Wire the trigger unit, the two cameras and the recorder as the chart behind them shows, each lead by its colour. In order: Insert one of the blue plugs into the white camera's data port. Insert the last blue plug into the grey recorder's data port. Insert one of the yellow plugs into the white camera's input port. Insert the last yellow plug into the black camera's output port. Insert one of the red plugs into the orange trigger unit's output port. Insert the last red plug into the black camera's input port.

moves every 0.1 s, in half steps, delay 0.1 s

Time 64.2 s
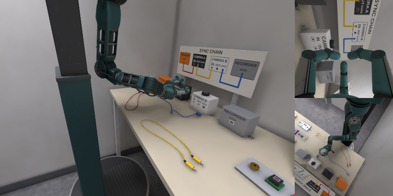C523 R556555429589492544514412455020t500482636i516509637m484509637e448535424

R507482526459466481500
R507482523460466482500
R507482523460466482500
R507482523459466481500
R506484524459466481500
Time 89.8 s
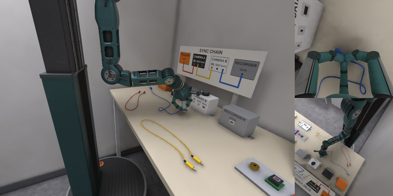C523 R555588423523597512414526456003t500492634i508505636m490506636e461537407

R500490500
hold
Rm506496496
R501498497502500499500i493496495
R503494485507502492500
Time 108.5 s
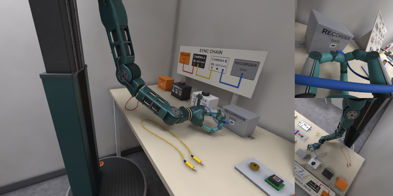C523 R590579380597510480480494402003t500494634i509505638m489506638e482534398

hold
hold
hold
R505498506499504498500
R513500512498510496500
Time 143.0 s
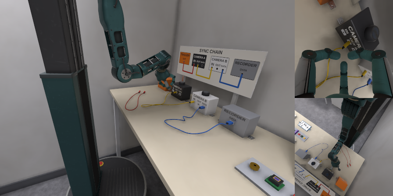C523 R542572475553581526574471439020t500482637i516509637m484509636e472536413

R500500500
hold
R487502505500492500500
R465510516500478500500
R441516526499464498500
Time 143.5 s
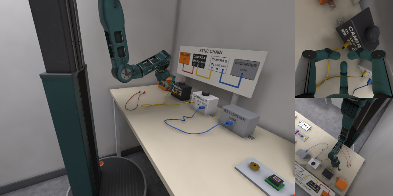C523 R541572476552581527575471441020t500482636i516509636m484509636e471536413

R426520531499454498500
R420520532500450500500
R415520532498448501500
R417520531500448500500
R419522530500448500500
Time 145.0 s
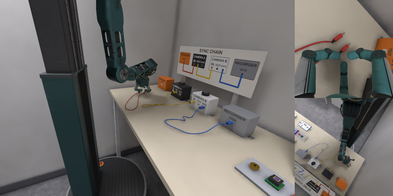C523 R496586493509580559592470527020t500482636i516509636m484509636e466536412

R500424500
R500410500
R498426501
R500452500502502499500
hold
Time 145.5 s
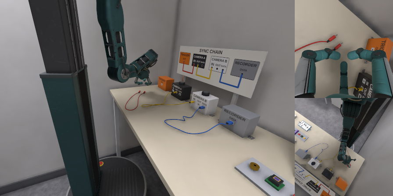C523 R496570493509580559592470527020t500482636i516509636m484509636e467536414

R500498500
hold
hold
hold
R498540501498498501500
R498576501
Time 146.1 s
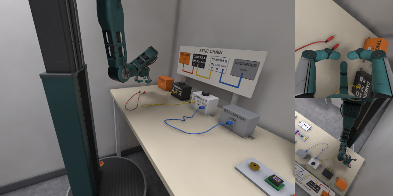C523 R496568493510580559592469526020t500482636i516509636m484509636e468536414

R496592497499498503500
R498576496
R499546498
R500518500
R500502500
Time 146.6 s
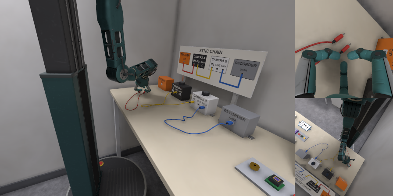C523 R495586493508580559592471527020t500482636i516509636m484509636e466536412

hold
hold
hold
R503512514
R506524529
R506528529
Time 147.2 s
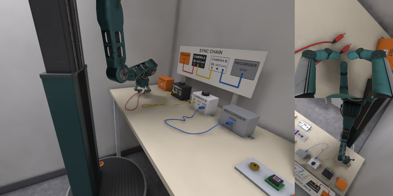C523 R495587494508580559592471527020t500482636i516509636m484509636e466536413

R503526519
R502520508
R502512504
R500506500
hold
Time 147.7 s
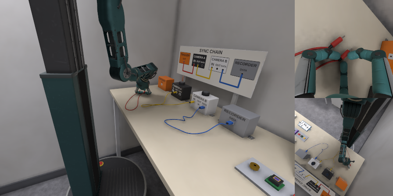C523 R496592498508580559592471527020t500482636i516509636m484509636e469536416

hold
hold
R500502500t500503500i498499500m502499500
R500504500t500505500i496497500m504498500
hold
R498504501t500504500i496497500m504498501
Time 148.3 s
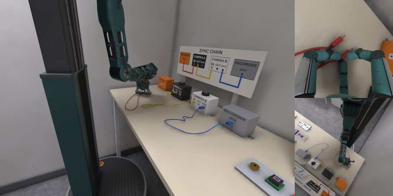C523 R496593498509580559592471527014t500485637i514508637m486508636e469536416

R498504501t500504500i496497500m504498501
Rt500504500i496497500m504498500
Rt500504500i495497500m504498500
Rt500502499i498499499m502499499
Rt500504497i495497497m506497496
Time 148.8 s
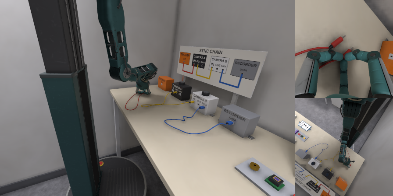C523 R496593498509580559592470527006t500489638i510506637m489506638e469536416

R500504500t500505496i494497496m507496495
R500502500
R500494500t500506496i496497498m508496495
R500482500t500506496i497498498m508495494
R500468500
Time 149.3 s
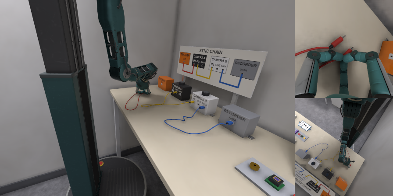C523 R496592498508581559592471527002t500489637i505503634m490506638e469536416

R500462500t500505496i498499499m507496495
R500472500
hold
hold
hold
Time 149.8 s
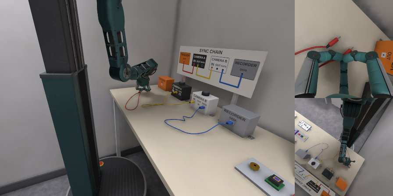C523 R496586498508580559592471527002t500489637i505503634m490506638e469536416

R511488517501518497500
R520474535503536496500
R525470545501548497500
R526478547499554498500
R528486546500556500500
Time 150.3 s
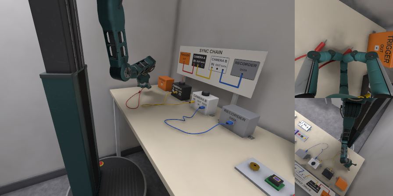C523 R501582505524580555595469503002t500489637i505503634m490506638e469536417

R528492546502558499500
R527494544502558499500t500506496i497498498
R526496543502558499500m508495494
R526498543503556501500t500507495i496498497m509495493
R526498543504552500500
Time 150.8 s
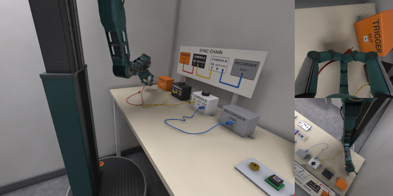C523 R509580516549580536584468456002t500489637i505503634m490506638e470534425

R535502538504534500500
R542510530
R541510519t500506496i497498498m508495494
R529506512t500505496i498499499m507496495
R513502504
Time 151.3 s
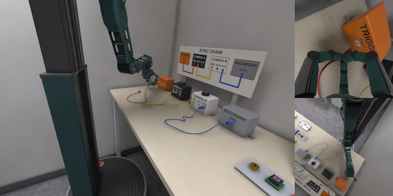C523 R518582524555579527574470440002t500489637i505503634m490506638e474531436

hold
hold
R511502503500502500500
R522504507502504499500
R523506506
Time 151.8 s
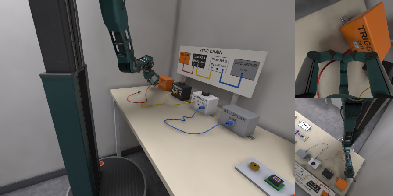C523 R520582524555579527573470439002t500489637i505503634m490506638e475530437

R516508501
R511506499
R506506499
R505502502
hold
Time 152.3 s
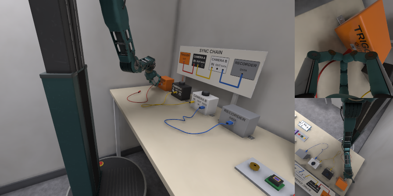C523 R524584525556578527573470438002t500489637i505503634m490506638e477529438

hold
R503500501
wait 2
R505500502t500506496i497498498m508495494
R509500504i498499499m507496495
R514500506
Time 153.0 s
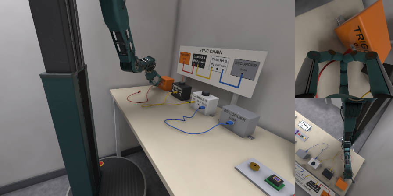C523 R524583525556579527573470438002t500489637i505503634m490506638e477529439

R517498507i497498498m508495494
R519498511t500507495m509495493
R519498511
R522494511i496498498
R525494510
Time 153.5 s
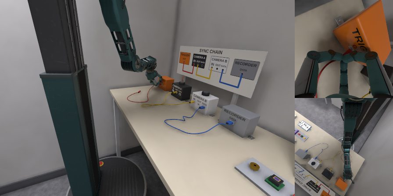C523 R526584526555579527573470439002t500489637i505503634m490506637e478528441

R523494511
R523496511
hold
hold
R512498505
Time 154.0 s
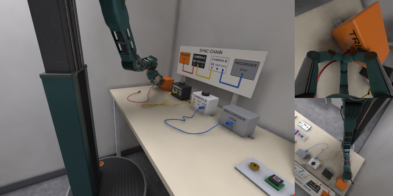C523 R527583526555579527573470439002t500489637i504502634m489506637e479528441

R506500504
R500500500
R497502499
R497502499
hold
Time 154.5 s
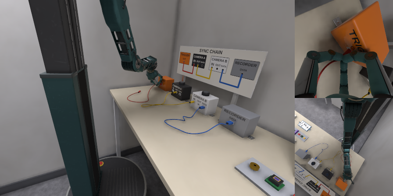C523 R527583526556578527573470438002t500489637i504503634m490506638e479528441

Rt500506496i498499498m508495494
Rt500505497i499499499m507496495
hold
R499500498
Rt500504497i499500500m506497496
R499498498t500499498i504502501m501499497
R496494497t500494499i509505502m496502498
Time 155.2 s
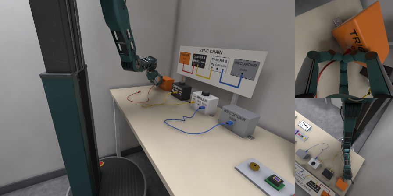C523 R527583526556578527573470438002t500489637i505503634m490506638e478528440

R494490496t500492500i511506503m494503499
R488484495t500493500i508505502m493504500
R486476494t500497500m496502501
R477464489
R466448482
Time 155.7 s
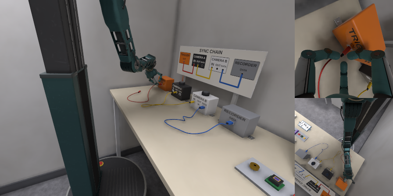C523 R524579525556579527573470438020t500481636i516509637m484509636e477529439

R466452482
R479472490
hold
hold
hold
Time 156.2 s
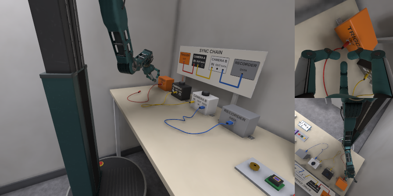C523 R519572522556578527573470438021t500481636i516509637m484509637e474531435

hold
R484506486498484501500
R465512471496468502500
R450520456496456500500
R446520451497452499500
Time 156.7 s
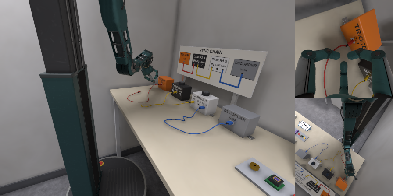C523 R514574519551579533581469450021t500481636i516509637m484509637e473532432

R442522449498448501500
R442522449498448501500
R443524446496448502500
R443524446498450501500
R443524446499450503500
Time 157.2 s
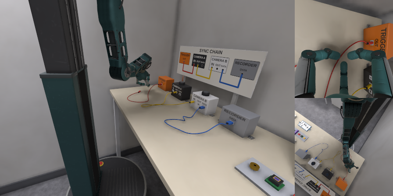C523 R499579506531580551595469491021t500481636i516509637m484509637e468536418

R444526448499450503500
R452526455499458503500
R460524462501466502500
R477514478500482500500
hold
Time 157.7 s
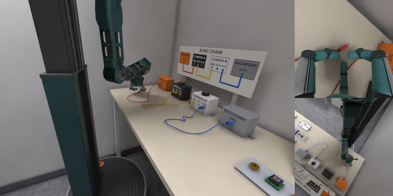C523 R486585495509580559592470526021t500481636i516509637m484509637e463537409

hold
R501502502
hold
hold
R497500504500510500500
R494502505500522500500
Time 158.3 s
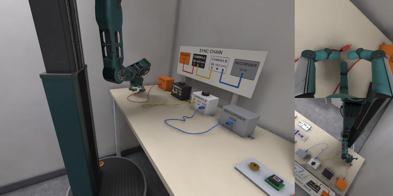C523 R485586495509580559592470526021t500481636i516509637m484509637e463537408

R490504507500530500500
R491506509501530502500
R499512516501518502500
R507518523500506500500
R509524522
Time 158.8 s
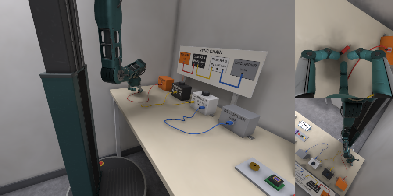C523 R484587497521581556595471507021t500481636i516509637m484509637e462537406

R506524515
R501520506
R501512502
R500506500
hold
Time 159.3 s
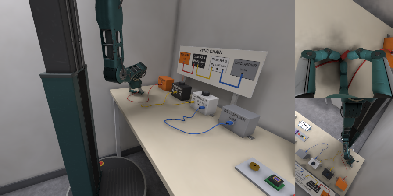C523 R486592500521580556595471507021t500481636i516509637m484509637e463537409

hold
hold
R500504500t500503500i497498500m502499500
R500506500t500505500i495497500m504498500
Rt500505500
Rt500504500i495497500m504498500
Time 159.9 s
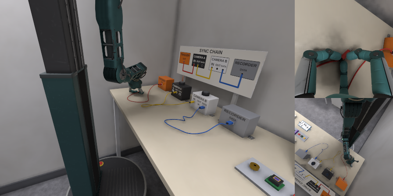C523 R486593500521580555595470507014t500485636i513507637m486508636e463537409

Rt500504500i495497499m504498500
Rt500504500m504498500
Rt500500499i498499498m501500499
Rt500502497i497498497m503498497
Rt500504497i495497497m505497497
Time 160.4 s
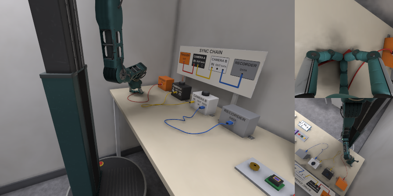C523 R486593500521580556595470507006t500488637i509505635m489506636e463537409

Ri495497498m505497497
Rt500505497i495497498m506497497
R500494500t500506497m506496496
R500482500t500506496i497498498m507496495
R501468502t500505497i498499499m506496496
